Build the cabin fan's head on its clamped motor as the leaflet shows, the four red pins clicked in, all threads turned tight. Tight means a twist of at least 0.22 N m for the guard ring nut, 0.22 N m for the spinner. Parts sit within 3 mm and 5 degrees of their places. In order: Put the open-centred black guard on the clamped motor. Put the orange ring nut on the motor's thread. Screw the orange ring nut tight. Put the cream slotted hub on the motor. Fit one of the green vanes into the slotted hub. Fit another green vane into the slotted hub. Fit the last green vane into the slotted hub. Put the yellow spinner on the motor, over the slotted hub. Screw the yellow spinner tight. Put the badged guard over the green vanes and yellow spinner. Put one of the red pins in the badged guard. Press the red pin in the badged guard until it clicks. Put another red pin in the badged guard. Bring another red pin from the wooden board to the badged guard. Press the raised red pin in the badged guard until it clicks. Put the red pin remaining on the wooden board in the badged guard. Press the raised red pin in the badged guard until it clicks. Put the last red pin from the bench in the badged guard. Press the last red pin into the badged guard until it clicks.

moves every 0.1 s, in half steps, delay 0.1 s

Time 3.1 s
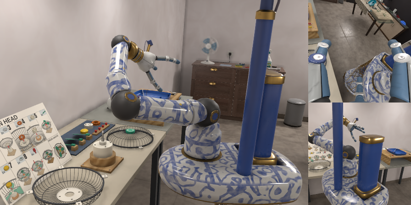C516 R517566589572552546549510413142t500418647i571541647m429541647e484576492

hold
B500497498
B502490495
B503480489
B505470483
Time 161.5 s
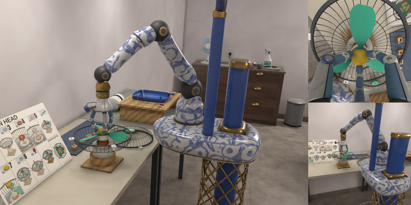C516 R452631580500600500464500593038t500473646i524514646m476513646e510522611

Rt500506498i493496497m507496497
R500498500500496500500t500500499i500500499m500501500
Rt500499500i501501500m499501500
Rt500498500i501501500m499501500
R500500502500480500500t500498500i502501500m499501500
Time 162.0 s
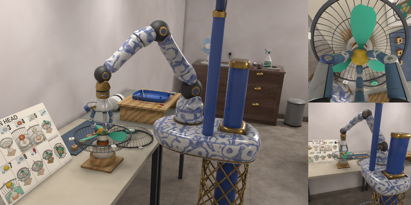C516 R452631580500600500463500593042t500472647i525515647m475514647e510522611

R500502502500454500500t500497500i503501500m498502500
R500506500500452500500
R500506500500470500500t500502500i499499500m501499500
R500504500500486500500t500506500i495497500m504497500
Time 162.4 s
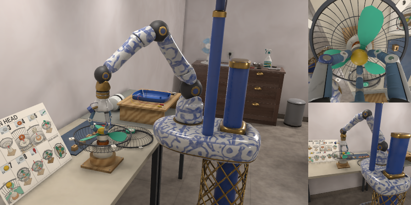C516 R451632580500600500442500581047t500469647i527516647m473516647e509522612

hold
Rt500506500i495497500m505498500
R500500500t500504499i496498499m504498499
Rt500519491i478487488m522487488
Rt500531482i463479473m537478473
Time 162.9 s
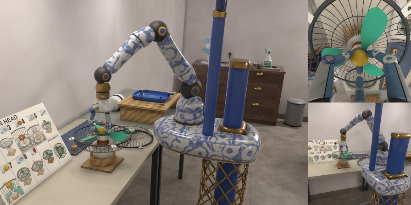C516 R451632580500600500437500577039t500473648i524514647m476514647e509522612

Rt500537476i457475463m543475463
Ri459475465m542475465
hold
Rt500535478
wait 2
R500496502500534500500
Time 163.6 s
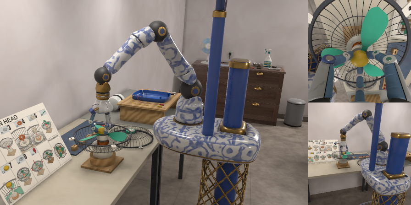C516 R452633579500600500437500577034t500476646i521514646m478514646e508522612

R500496502500566500500
R500496500500580500500m540474466
R500496500500580500500
R500496500500572500500
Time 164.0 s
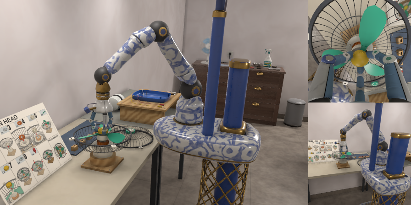C516 R452633580500600500471500596034t500476646i522513646m479515645e510522610

R498496500500560502500i457477465m537471466
R498496502500536502500
R498496502500514500500
Ri455480465m535469467
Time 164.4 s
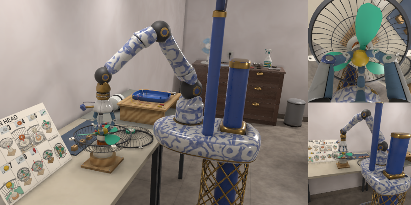C516 R452633580500600500512500599034t500476646i524511646m482516645e511522607

R496496500500502500500
R496496500500506500500
R498496500500520500500i455480464m534468466
R498496502500534500500
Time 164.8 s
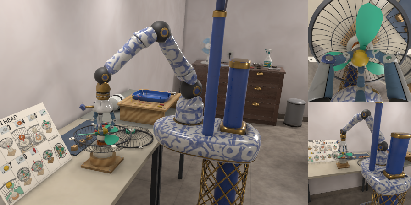C516 R452633580500600500514499599034t500476646i524511646m481516645e511522607

R498496502500528502500
Ri453483465m532466467
R494496502500506500500
Ri451485464m530464467
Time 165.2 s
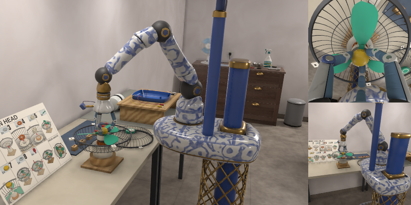C516 R452633579500600500529500596035t500476646i526509646m484518645e512522606

hold
R494496502500506500500t501535477i451486464m529462466
R494496502500514500500
R494496502500522500500
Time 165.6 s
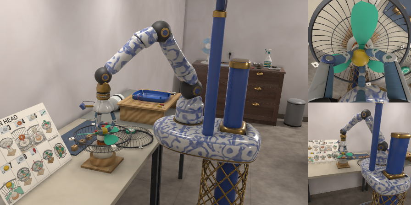C516 R452633579500600500529500596035t500475646i526509646m484518645e511522606

R494496502500520500500t501536478i450488464m528461466
Rt501536478m528459466
Rt501536477i449490464m527458465
Rt501536477m527457465
R496496502500504500500t502536478i449491465m526456465
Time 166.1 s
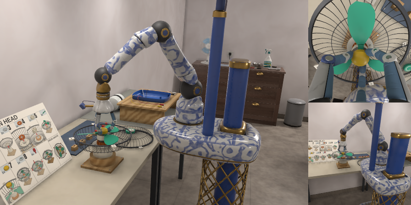C516 R452633579500600500536500593035t500475646i526508646m485519645e512522606

R496496502500492500500t502536477m526456464
R496496502500478500500t501528485i456490472m528463469
R496496502500474500500t500510496i485495495m512488494
R496496502500476500500t500499500i502498500m502502500
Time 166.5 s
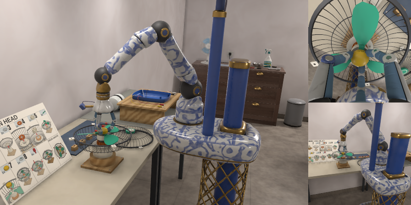C516 R452633580500600500523499597035t500475646i525510646m482516645e511522606

R498496500500486500500i503499500m502503500
R498494500t500499500i503499500m502503499
R498478500t500499500i503499500m501502499
R500458502t500499499
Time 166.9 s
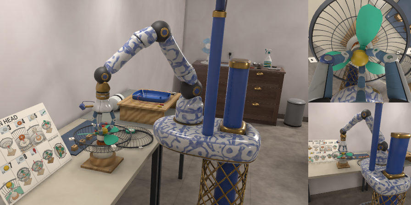C516 R451632580500600500515499599041t500472646i528510646m480520647e511522607

R505448512498500504500t500493499i505505500m493502499
R510452523497498508500t500490500i506508500m488501500
R517466543493496519500i505508500m487500501
R524482560490496529500t500495501
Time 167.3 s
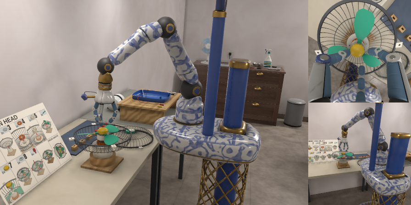C516 R452622583495600498514502599055t500464646i533515646m473521646e517517611

R527494568488494535500i501503500m495499501
R527502572490492535500i500502500
R530508582500492526500
R533512596507492514500
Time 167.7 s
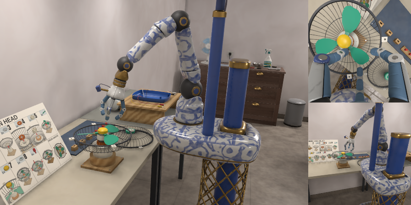C516 R458621598471595490507512599062t500461647i534519646m467520647e534510621

R533516602512492497500
R533522604515492485500
R531526604514492477500
R531530602512490477500
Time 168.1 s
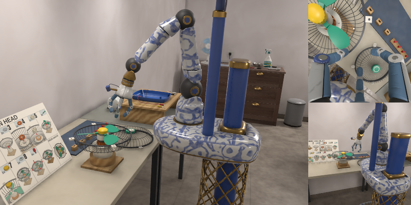C516 R465625619474597496501504600062t500461647i534519646m466520647e540508626

R531536602511490479500
R531544600509490481500
R529550596505490484500
R526558590503490486500
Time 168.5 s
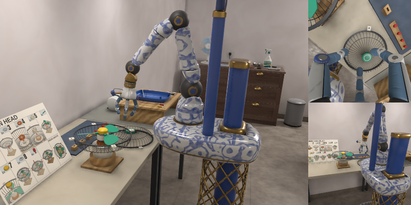C516 R472633641488599501494499600062t500461647i534519646m466520647e533510629

R523566575501490486500
R518570557501492488500
R510556533499496490500
R505536516500498494500
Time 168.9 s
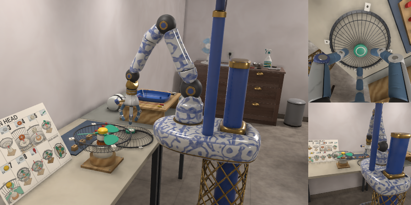C516 R477648655498600500487500599062t500461647i534519646m466520647e519515636

R502518504
R500508500
R500504500
hold
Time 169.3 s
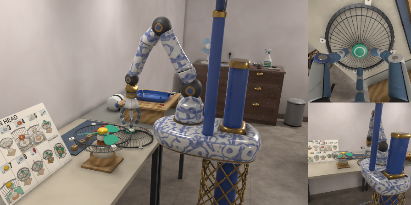C516 R477651656500600500486500599062t500461647i534519646m466520647e513518638

hold
hold
R500514500
R500530500
R500540500
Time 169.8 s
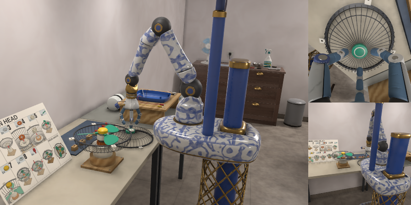C516 R478653656500600500487500599062t500461647i534519646m466520647e512519638

R500540502t500503500i498499500m502498500
R500532500t500505500i496498500m504497500
R500520500t500505500m504497500
R500508500t500505500i496498500m505497500
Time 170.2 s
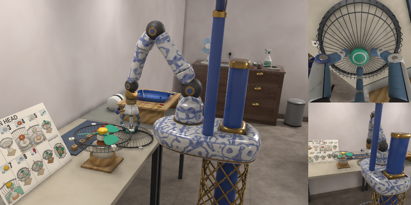C516 R477661656500600500487500599058t500464647i533519646m468519647e506523641

R500506500t500505500i496498500
Rt500505500i496498500
Rt500505500i496498500m504497500
Rt500500499i500500501m504497500
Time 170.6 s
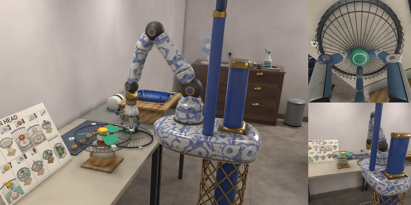C516 R478661656500600500487500599051t500468647i529517646m470517647e505524641

Rm504497500
R498506500500500500500i501500500m504498500
hold
R500506500t500504499i494497498m506497498
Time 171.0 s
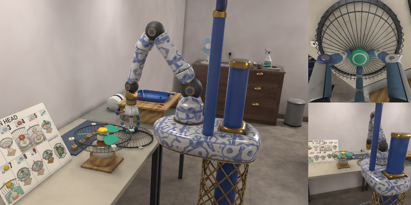C516 R478661656500600500487500599049t500467646i528516647m472515646e505524641

Rt500516495i479488492m520489492
R500502500t500526489i467481482m532482482
R500486500t500529487i465480478m535480478
R500466500
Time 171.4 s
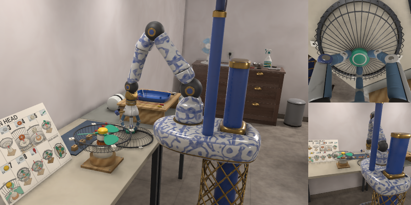C516 R478661656500600500486500599044t500470646i526515646m474514645e505524641

R500440500i466480479m534481479
R500424500
R500434500
R500456500
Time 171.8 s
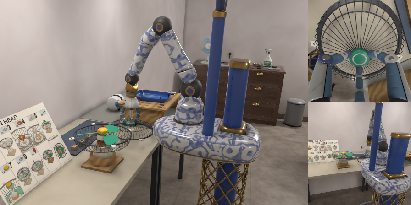C516 R477648656500600500486500599043t500470646i526515646m474514645e514517638

R500478500
hold
hold
hold
R498472500
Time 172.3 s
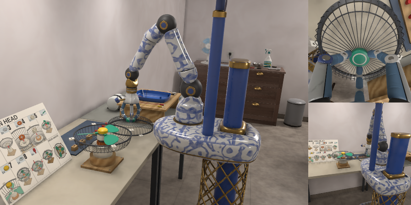C516 R478644656500600500486500599043t500470646i526515646m474514645e519515636

R498442496
R497418488
R495406480
R490400469
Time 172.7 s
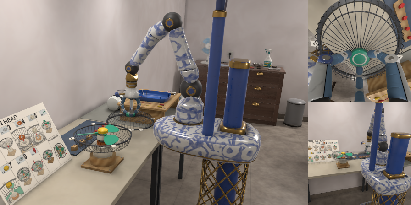C516 R477634655500600500486500599043t500470646i526515646m474514645e528511634

R485404455
R480414439
R475426428
R472440418
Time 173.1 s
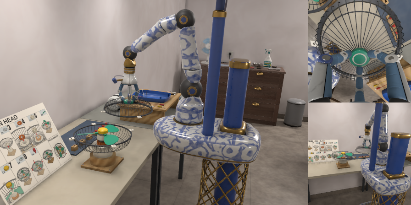C516 R474614646500600500486500599043t500470646i526515646m474514645e542508631

R470454408
R467468402
R467478400498500498500
R467488400
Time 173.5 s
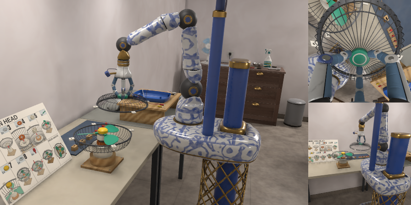C516 R468603627500600500486500599043t500470646i526515646m474514645e542508628

R467496398
R467506398
R467514398
R467522400
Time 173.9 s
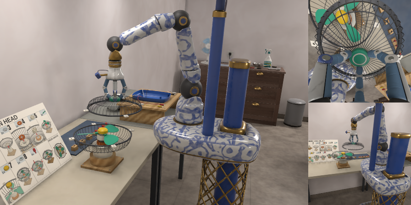C516 R461602605501600500487500599043t500470646i526515646m474514645e533510624

R469530404
R472542414
R475552428
R485558459
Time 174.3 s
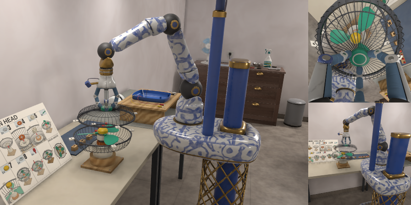C516 R454608585501600500487500599043t500470646i526515646m474514645e521515616

R495556488
R500540502
R500522502
R500510500
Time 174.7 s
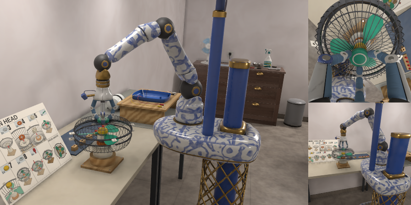C516 R452620580501600500486500599043t500470646i526515646m474514645e515518612

R500504502
R500502502
hold
hold
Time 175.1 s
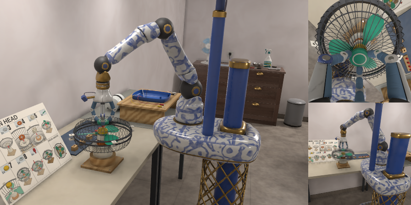C516 R452621580501600500486500599043t500470646i526515646m474514645e514519612

hold
R500508500
R500516500500502502500
R500516502
R500510502
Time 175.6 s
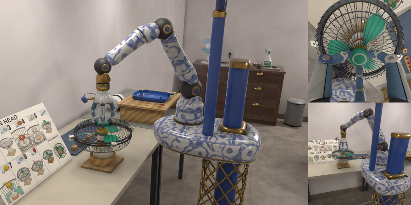C516 R452623580500600500487500599043t500470646i526515646m474514645e514519612

hold
R500502500
hold
hold
hold
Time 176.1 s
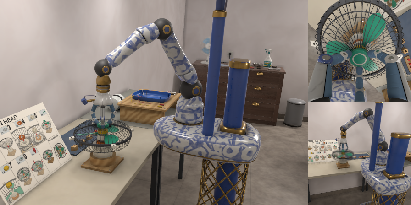C516 R452625580500600500487500599043t500470646i526515645m474514645e513519611

R500502500t500515494i482488492m518489492
Rt500499500i499500500m501500500
Ri501500500m499500500
Rt500499500i501501500m499501500
Rt500499500i501501500m499501500
Rt500498500i502501500m498501500
Rt500497500i503501500m497502500
Rt500497500i503501500
Rt500497500
Ri502501501m498501501
R500490502m498501501
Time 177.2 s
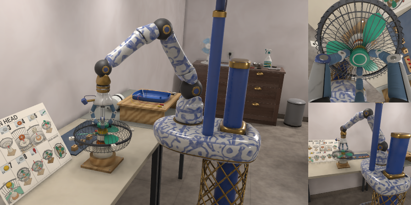C516 R452625580500600500487500599053t500465646i529517645m471517645e513519611

R500470502i502501501
R497456512498500504500t500504501i497498501m503499501
R492456535493502515500t500510501i491495501m509495501
R485468567488504533500t500511500i490494500m510495500
